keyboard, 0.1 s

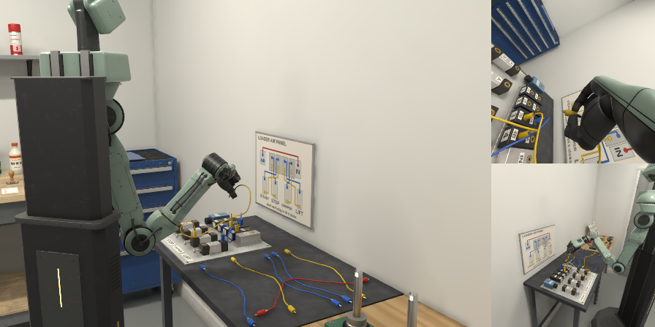R -45 455 1753, 43 80 41, -19 -37 91, 0, tips 23 43 128, 24 69 130, 8 54 76, -14 51 68. Base. Camera 651, 0 19 98, 100 0 0

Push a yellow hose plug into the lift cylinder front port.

> a15 f1 s17 k1 q5 l6
